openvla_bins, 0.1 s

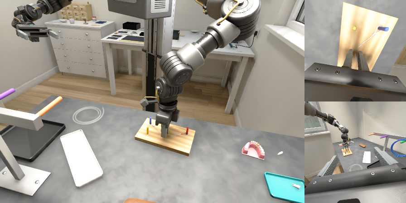R -480 -283 771, 74 44 -50, -65 28 -71, 110. L 50 122 704, -3 83 55, 37 -51 78, 16. Camera 527, 3 -83 -55

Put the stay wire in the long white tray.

128 128 128 128 128 128 255 128 129 129 129 128 128 38
